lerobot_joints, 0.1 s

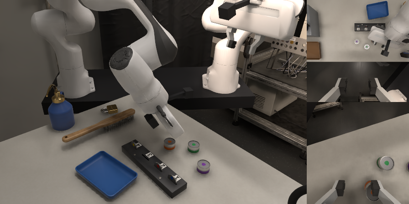R joints 18 29 17 113 40 35 75, 557 43 58, -14 51 -85, 96 26 0, 47. L joints 9 1 6 109 11 60 -45, 637 183 336, 15 -21 -97, -82 -57 0, 39. Camera 1228 -63 542, -86 6 -51, 7 100 0
{"right_j1.pos": 18.4, "right_j2.pos": 29.3, "right_j3.pos": 17.4, "right_j4.pos": 112.9, "right_j5.pos": 40.0, "right_j6.pos": 35.3, "right_j7.pos": 75.2, "right_grip.pos": 59, "left_j1.pos": 8.8, "left_j2.pos": 0.6, "left_j3.pos": 5.8, "left_j4.pos": 108.6, "left_j5.pos": 11.1, "left_j6.pos": 59.6, "left_j7.pos": -45.1, "left_grip.pos": 49}

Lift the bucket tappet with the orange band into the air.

{"right_j1.pos": 18.2, "right_j2.pos": 29.5, "right_j3.pos": 17.2, "right_j4.pos": 112.5, "right_j5.pos": 39.8, "right_j6.pos": 35.6, "right_j7.pos": 75.1, "right_grip.pos": 59, "left_j1.pos": 8.8, "left_j2.pos": 0.7, "left_j3.pos": 5.8, "left_j4.pos": 108.5, "left_j5.pos": 11.1, "left_j6.pos": 59.6, "left_j7.pos": -45.1, "left_grip.pos": 49}
